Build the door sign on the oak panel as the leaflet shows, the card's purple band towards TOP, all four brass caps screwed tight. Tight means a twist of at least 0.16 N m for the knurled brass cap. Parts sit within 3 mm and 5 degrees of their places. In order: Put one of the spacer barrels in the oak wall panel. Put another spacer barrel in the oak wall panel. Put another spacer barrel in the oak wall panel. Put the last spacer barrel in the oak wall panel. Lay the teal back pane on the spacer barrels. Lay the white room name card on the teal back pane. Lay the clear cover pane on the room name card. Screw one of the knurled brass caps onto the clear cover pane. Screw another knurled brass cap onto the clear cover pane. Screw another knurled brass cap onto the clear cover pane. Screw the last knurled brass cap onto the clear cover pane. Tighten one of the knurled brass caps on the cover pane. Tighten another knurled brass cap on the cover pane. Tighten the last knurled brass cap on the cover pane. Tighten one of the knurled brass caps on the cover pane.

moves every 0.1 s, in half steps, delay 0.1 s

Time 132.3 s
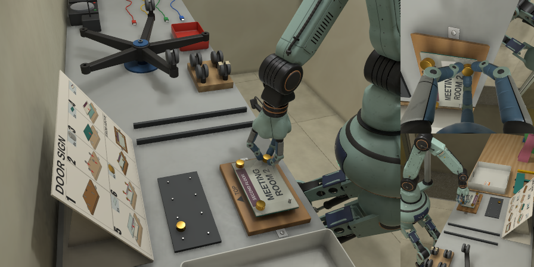C539 R548665431500600500598500479018t500484646i516508646m485509646e597538464

R500500500500618500500i488496494m511492494
R499500502500620500500
R497500501500616500500
R498500499500616500500t500508496
R498498499502616501500
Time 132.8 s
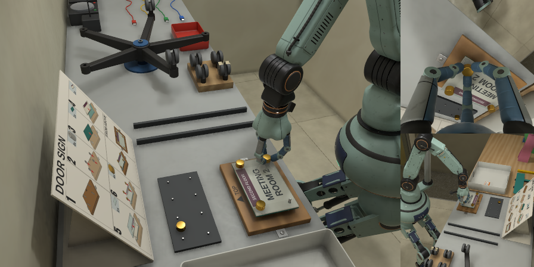C539 R548665431500600500524500403017t500484646i515508646m486509646e597538464

R498500499502618501500
R497500501500616500500
R497500501500618500500
R499500502500618500500
R499500502500618500500
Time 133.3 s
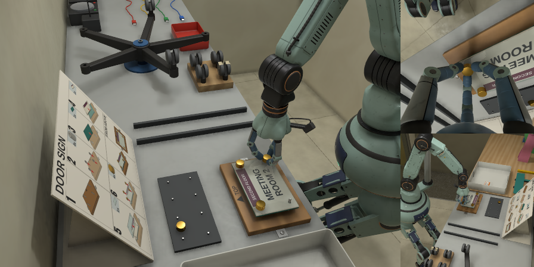C539 R548665431500600500424500435017t500484646i515508646m486508646e597538464

R499500502502618501500
R499500502502616501500
R499500502499618502500
R499500502499616502500
R500498500500618500500i487497495m509493495
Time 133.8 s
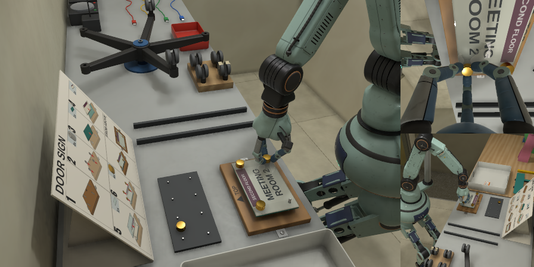C539 R548665431500600500408500539017t500483646i515508646m486508646e597538464

R500498500501616498500
R499500502502618501500
R499500502502618501500
R500500500500620500500
R500500500500616500500
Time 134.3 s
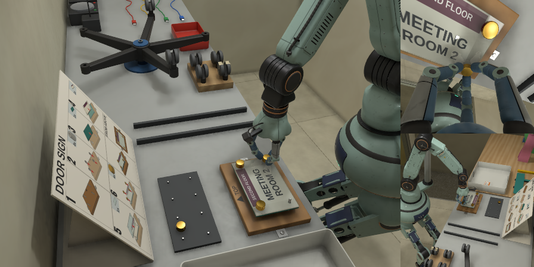C539 R548665431500600500494500600017t500483646i514508646m485507646e597538464

R500500500502598501500
R500500500502576501500i490496495m512494494
R500500500500542500500
hold
hold
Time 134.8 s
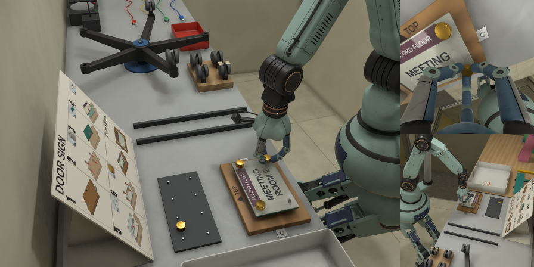C539 R548665431500600500567500574017t500484646i514508646m485507646e597538464

R500498500500498500500t500507497i493497496m509495495
R500498500500492500500t500502499i497499499m503498499
R500498500500478500500t500499500i501500500m499500500
R502500501500458500500t500497500i503501500m497502500
R502500501500428500500t500497500i503501500
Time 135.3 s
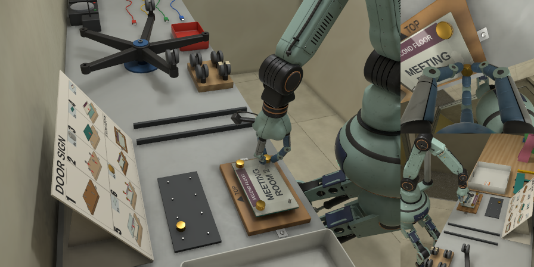C539 R548665431500600500561500579019t500483646i514509646m484507647e597538464

R500500500500404500500
R500498500500394500500
R499498502498390499500t500499500i501501500m499501500
R499500502498388499500t500499500i501501500
R500500500500392500500t500499500m500501500
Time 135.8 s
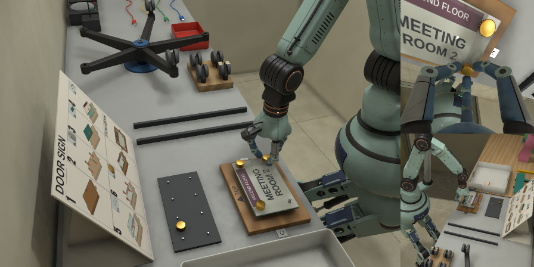C539 R548664431500600500479500598025t500480646i517510646m481509646e597538464

R500500500500392500500i501500500m500501500
R500500500500390500500
R500500500500388500500
R500500500501390498500
R498500499499390497500
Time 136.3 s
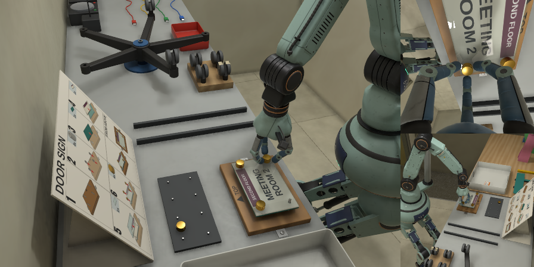C539 R548664431499600500405499531027t500479646i518510646m481511647e597537464

R498500499498390499500
R500500500500390500500
R500500500500390500500
R500500500500390500500
R500500500500390500500
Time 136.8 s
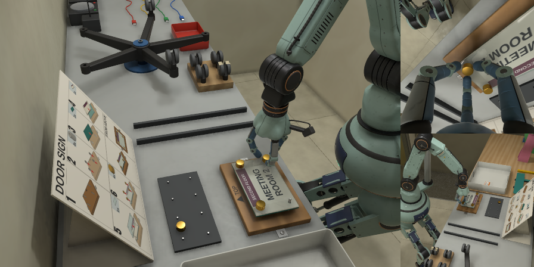C539 R548664431500600500425500434027t500479646i518510646m481511647e597538464

R500500500500390500500
R500500500498388499500
R500500500500390500500
R501500498500388500500
R501500498500390500500
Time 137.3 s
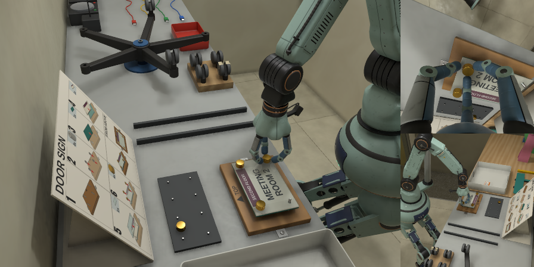C539 R548664431500600500519500402027t500479646i518510646m481511647e597538464

R500500500500390500500
R500500500500392500500
R500500500500390500500
R500500500500388500500
R500500500500392500500
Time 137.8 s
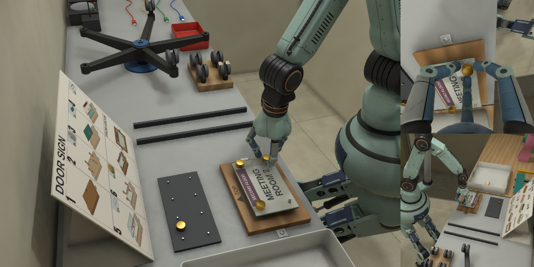C539 R548664431500600500594500467027t500479646i518510646m481511647e597538464

R500500500500408500500
R500500500500428500500
R500500500500460500500
hold
R500500500500498500500
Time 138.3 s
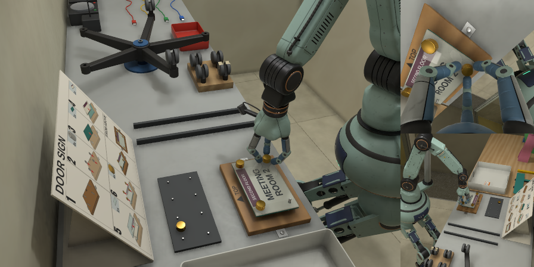C539 R548664431500600500592500539027t500479646i518510646m481511647e597538464

hold
hold
R500500500500502500500t500504500i497498500m504498500
R500500500500504500500
R500502500500506500500t500504500i497498500m504498500
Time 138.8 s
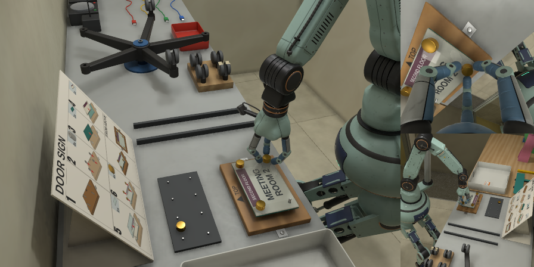C539 R548664431500600500592500540026t500479646i518510646m482510647e597538464

R500502500500510500500t500504500i497498500m504498500
R500500500500528500500t500500501i499500501m501500500
R500500500500552500500t500503498i496498498m505497497
R499502502500582500500t500506496i491496495m509494494
R499502502500604500500t500509495i488494493m512491493
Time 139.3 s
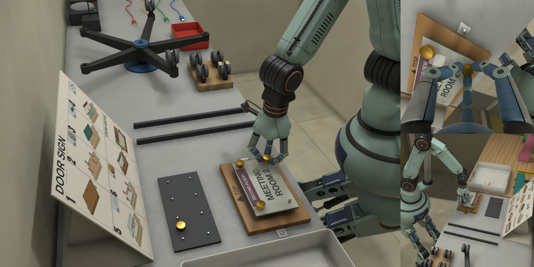C539 R548665431500600500599500517019t500483647i516508647m485510647e597538464

R500500500500614500500
R500498500500616500500
R498498499500616500500
R498500499502616501500i489496495
R499500502502616501500m510492494
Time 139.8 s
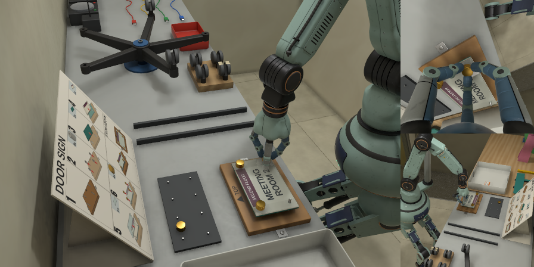C539 R548665431500600500564500423017t500484645i515507645m486509646e597538464

R499498502500616500500
R497498501500620500500
R497500501500618500500
R499500502500618500500
R499500502500616500500
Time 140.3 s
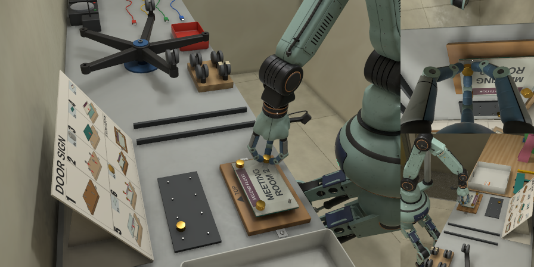C539 R548665431500600500459500409017t500484645i515508646m486509646e597538464

R499498502500616500500
R499498502500616500500
R499500502502616501500i487496494m509491495
R499500502502618501500
R499500502500618500500
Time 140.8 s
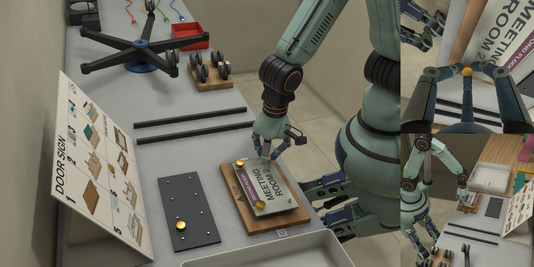C539 R548665431500600500400500496017t500484646i515507646m487509646e597538464

R499500502500618500500
R501500503500616500500
R501500503502618501500
R502500501502616501500
R502500501500618500500
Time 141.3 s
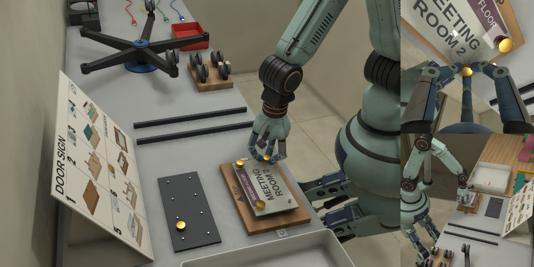C539 R548665431500600500452500588017t500483646i515507645m486507646e597538464

R502500501500620500500
R502500501502614501500
R500500500502598501500
R500500500500576500500i489497495
R500498500500542500500
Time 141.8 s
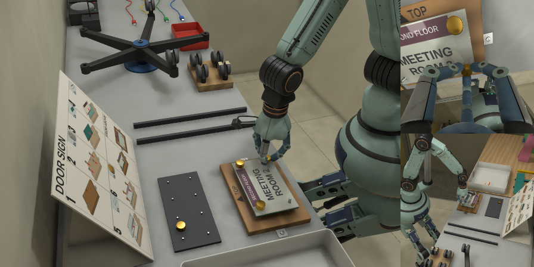C539 R548665431500600500552500585017t500483646i514507645m485507646e597538464

Rt500508497i491498496m508494495
R500500500t500506498i493499497m507495496
hold
Rt500504498i495498498m506496497
R500500500500498500500t500502499i498499499m502498499
R500500500500494500500t500499500i501500500m499500500
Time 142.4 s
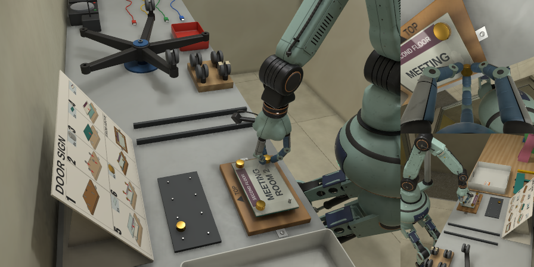C539 R548665431500600500567500574018t500483646i514508646m485508646e597538464

R500500500500478500500t500497500i503502500m497502500
R500500500500458500500t500497500
R500500500500428500500
R500500500500400500500m499501500
R500500500498388499500t500499500i501501500m499501500
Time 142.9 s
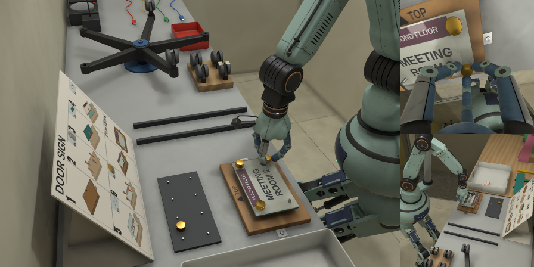C539 R548665431500600500539500592024t500480646i517510646m482509647e597538464

R500500500498384499500i502501501
R500500500500384500500
R500500500500386500500m500501500
R500500500500386500500
R499500502500386500500
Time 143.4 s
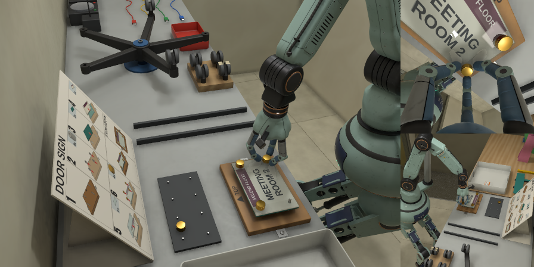C539 R548665431500600500437500578027t500479646i519511647m481510647e597538464

R500500500501386498500
R500500500501388498500
R498500499498386499500
R498500499498386499500
R500500500500386500500
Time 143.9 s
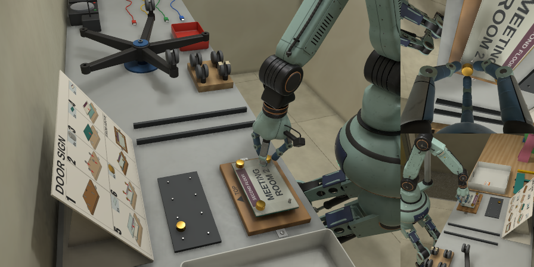C539 R548665431500600500402500481027t500479646i519511647m481511647e597538464

R500500500500388500500
R500500500500384500500
R500500500500386500500
R501500498500386500500
R501500498500384500500
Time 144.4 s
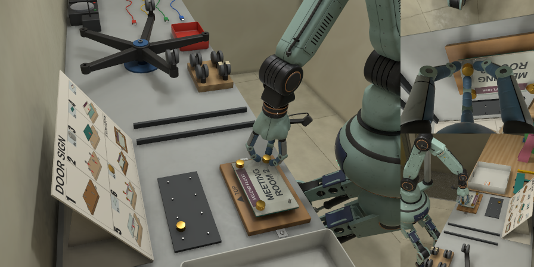C539 R548665431500600500470500405027t500479646i519511647m481511647e597538464

R500500500501386498500
R500500500501386498500
R500500500500404500500
R500500500498428499500
R500500500500458500500
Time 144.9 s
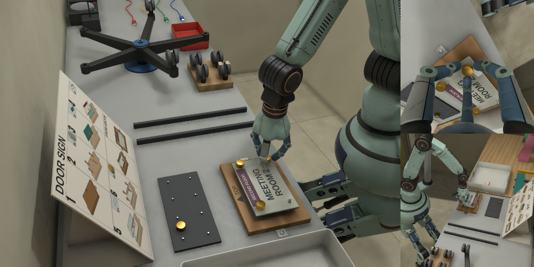C539 R548665431500600500566500425027t500479646i519511647m481511647e597538463

hold
R500500500500498500500
hold
hold
R500500500500502500500t500505500i496498500m504497500
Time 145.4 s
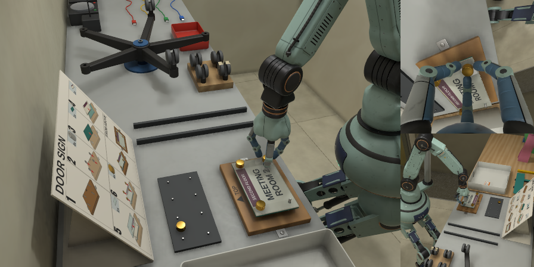C539 R548665431500600500579500439027t500479646i519511647m481511647e597538463

Rt500509500
R500500500500504500500t500504500i495498500m504497500
R500500500500510500500t500499500i495497500m505498500
R502500501500528500500t500504498i494496497m506497497
R500502500500548500500t500515493i483490490m517491490
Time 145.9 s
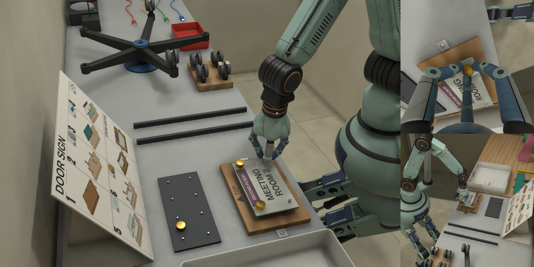C539 R548665431500600500577500436020t500483647i516509647m484509647e597538463

R500502500500574500500t500523488i473486481m526485481
R500500500500594500500t500524486i471485478m528482478
R500500500502610501500i471487479
R500498500502614501500i470488479
R500498500500614500500i470489480m525481480
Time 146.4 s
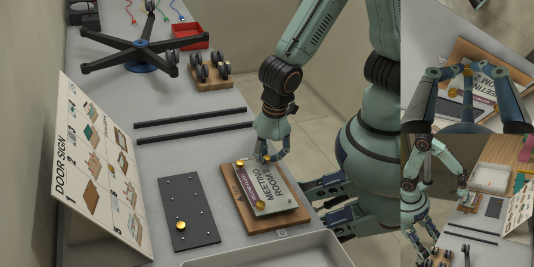C539 R548665431500600500513500401015t500486646i515505646m488510646e596538463

R498498499500616500500
R498498499500618500500
R498498499502614501500
R497498501502616501500
R497498501499614502500i469490480m525480480
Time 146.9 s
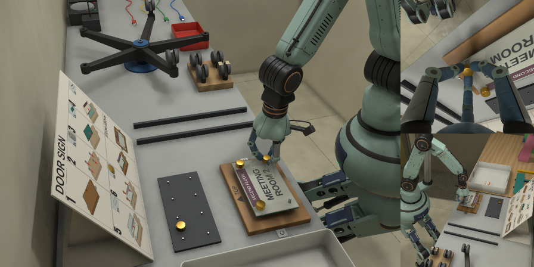C539 R549665431500600500418500443015t500485646i515505646m487510646e596538463

R497498501499604502500
R497498501500588500500
R497498501502574501500
R499498502502562501500i469491480
R499498502500550500500
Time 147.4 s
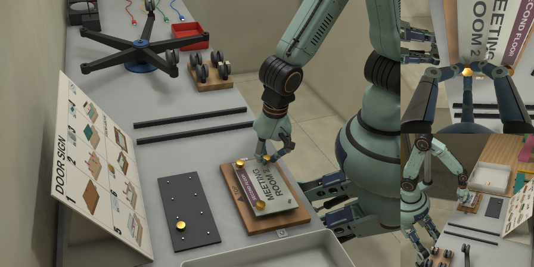C539 R549665431500600500404500529015t500485646i515506646m487509646e597538463

R498498504500540500500
R498498504500528500500i469492480m525479479
R499498502500516500500
R499498502500510500500
R498498504502510501500
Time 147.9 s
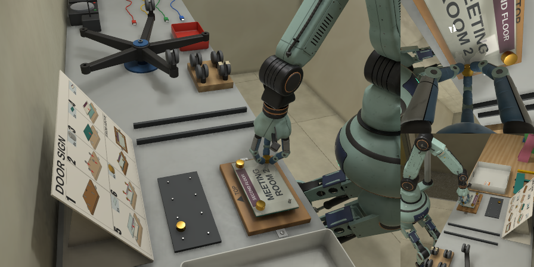C539 R549665431500600500419500559015t500485646i515506646m487509646e597538464

R498498504502510501500
R499498502500510500500
R498498504500510500500i468493480
R498498504500508500500
R498498504500508500500
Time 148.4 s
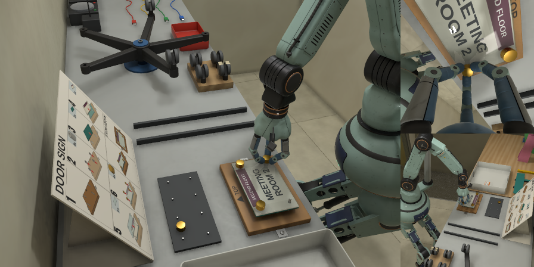C539 R549665431500600500425500566015t500485646i514506646m486507646e597538463

R498498504500510500500
R498498504500510500500m527483480
R498498504500510500500
R498498504502510501500
R498498504502510501500
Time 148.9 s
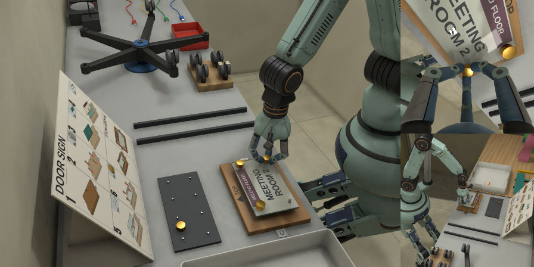C539 R549665431500600499431500572015t500485646i514507646m486507646e597538464

R498498504500508500500
R498498504500508500500
R498498504500510500500
R498498504501510498500
R498498504501510498500
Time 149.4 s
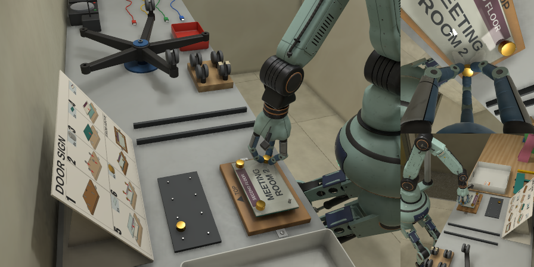C539 R549665431500600500437500578015t500486646i514507646m486507646e597538464

R498498504500510500500
R498498504500510500500
R498498504500510500500
R498498504500510500500
R498498504502510501500i468494480m527483480
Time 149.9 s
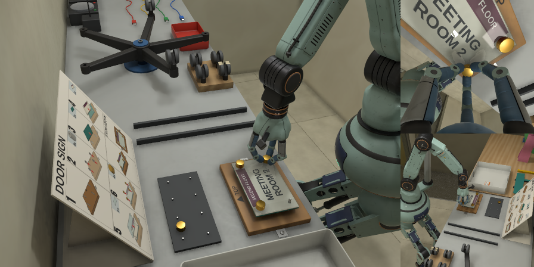C539 R548665431500600500445500583015t500486646i514507646m486507646e597538463

R499498502502516501500
R498498504500524500500
R500498504500520500500
R500498504500514500500
R498498504500510500500
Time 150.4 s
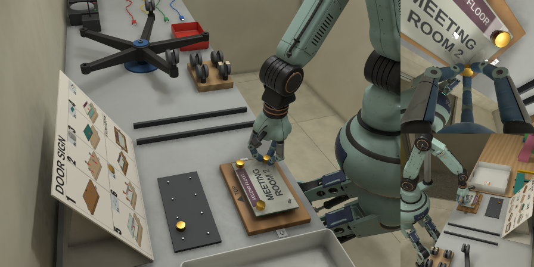C539 R549665431500600500458500591015t500486646i514508646m486508646e597538463

R498498504500510500500
R500498504500510500500
R500498504501510498500
R499498502501518498500
R501498503500524500500
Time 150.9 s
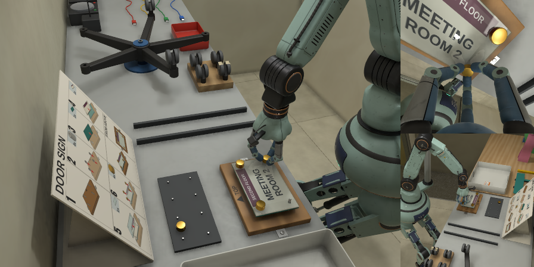C539 R548665431500600500467500594015t500486646i514508646m486508646e597538463

R500498504500520500500
R500498504500514500500
R501498503500510500500
R500500500500498500500
hold
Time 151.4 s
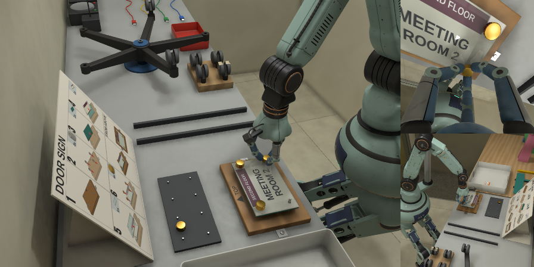C539 R548665431500600499482500598015t500486646i514508646m486508646e597538463

hold
hold
hold
R499498502t500517490i477493487m520487487
R499496502t500505497i493498497m506496497
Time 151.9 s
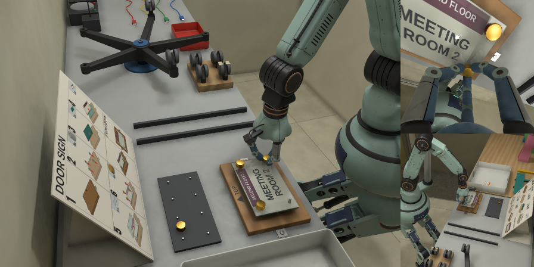C539 R548665431500600500479500598015t500486646i514508646m486508646e597538463

Rt500499500i501501500m499501500
R499492502500500500500t500497500i503502500m498502500
R496474498500496500500t500495500i504503500m496502500
R489460491500486500500t500494500i504502500m496502500
R467472471500456500500
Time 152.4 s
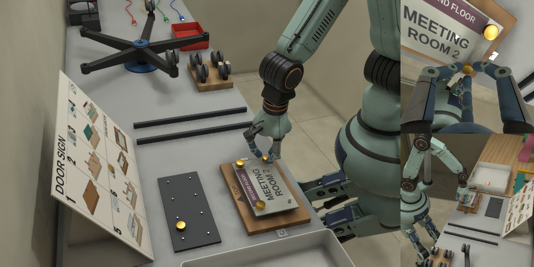C539 R548661430500600500477500597024t500481646i518511646m482510646e598537464

R444490452500426500500
R432500445500410500500
R433502443500408500500
R431502442500408500500
R431504442498410499500
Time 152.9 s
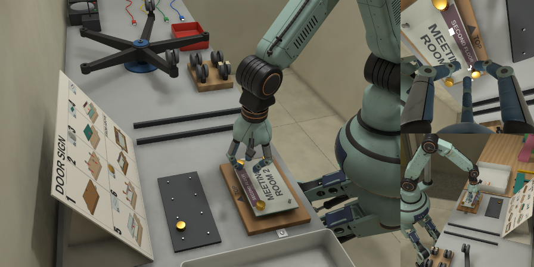C539 R532659417500600500418500557030t500477646i520511646m480512647e590542457

R431506442498408499500
R431506442497408501500
R433508443499408502500
R433510443499408502500
R433512443497410501500
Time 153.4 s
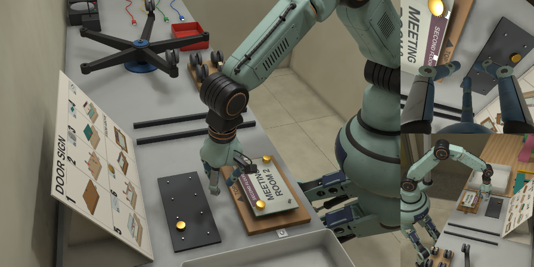C539 R514661401501600501404501473030t500477646i520511646m480512647e577555446

R432514445498410499500
R432514445499408502500
R435514444499412502500
R449510456499430502500
R463508469497450501500
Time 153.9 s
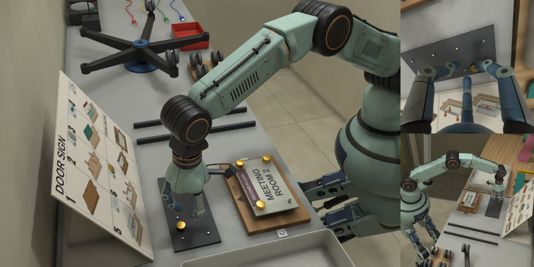C539 R496664386501600501455501411030t500477646i520511646m480512647e565576434

R482504486497474501500
hold
hold
hold
R498518499
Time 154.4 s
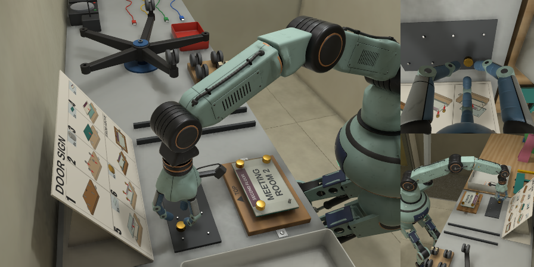C539 R492665383500600500471500404030t500477646i520511646m480512647e563584431

R499536497502500501500
R499542497
R499536497
R500520500
R500508500
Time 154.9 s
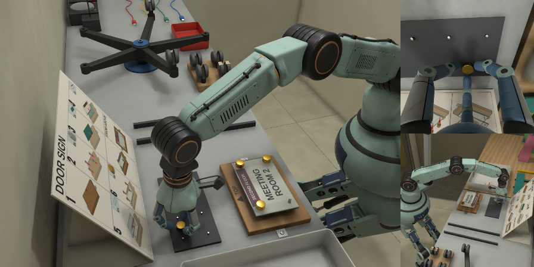C539 R492673383500600500471500404030t500477646i520511646m480512647e561588430

hold
hold
Rt500504500i496498500m504498500
hold
Rt500504500i496498500m505497500
Rt500504500i496497500m505497500
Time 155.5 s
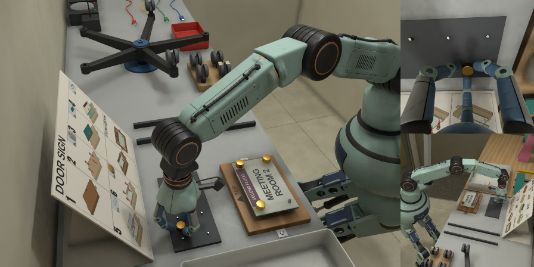C539 R492674383500600500471500404025t500480646i517510647m482510647e561588430

Rt500500501i499499499m501499499
Rt500503498i495497497m505497497
Rt500506497i491495495m508495495
Rt500508496i490494495m510495495
R500496500
